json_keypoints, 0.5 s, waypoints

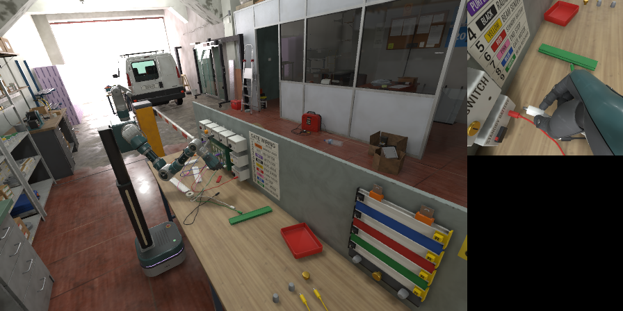R 505 -565 1064, 58 17 -80, 2 -98 -20, 2, tips 16 34 125, 16 58 125, 6 45 63, -10 43 56, -22 42 51. Base. Camera 12 -1770 1763, 39 81 -44, 87 -48 -11
{"arm": {"points": [435.8, -586.1, 1159.3, 505.3, -554.4, 1066.0, 505.6, -576.2, 1061.6], "thumb": [15.7, 34.0, 124.7], "index": [15.9, 57.6, 124.9], "middle": [6.4, 44.7, 62.7], "ring": [-10.0, 43.2, 56.1], "little": [-21.9, 42.1, 51.0]}, "base": [0.0, 0.0, 0.000]}

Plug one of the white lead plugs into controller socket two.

{"arm": {"points": [436.6, -586.2, 1160.9, 505.9, -555.7, 1067.3, 506.2, -575.3, 1063.2], "thumb": [16.9, 42.8, 122.3], "index": [16.8, 49.9, 122.2], "middle": [6.3, 44.7, 63.2], "ring": [-10.1, 43.4, 56.0], "little": [-21.3, 41.3, 51.2]}}
